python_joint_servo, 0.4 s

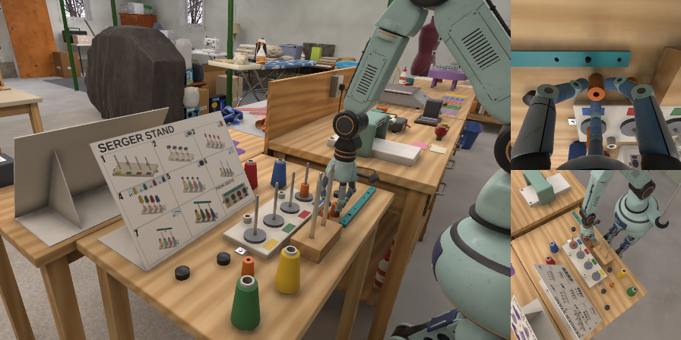R joints 0 27 130 1 15 -65, 349 -2 35, 0 0 -100, 44 90 0, 28, tips 0 -21 147, 19 11 147, -19 11 147. Torso joints 279. Camera 38 811 505, 55 -73 -41, -78 -62 5
arm.servo_j([0.007, 0.478, 2.265, 0.019, 0.266, -1.138])
arm.gripper.move(0.028)
arm.move_thumb(0.000, -0.021, 0.147)
arm.move_index(0.019, 0.011, 0.147)
arm.move_middle(-0.019, 0.011, 0.147)
torso.move(0.279)

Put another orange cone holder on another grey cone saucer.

arm.servo_j([0.007, 0.486, 2.264, 0.020, 0.256, -1.138])
arm.gripper.move(0.005)
arm.move_thumb(0.000, -0.008, 0.141)
arm.move_index(0.003, 0.002, 0.139)
arm.move_middle(-0.003, 0.002, 0.139)
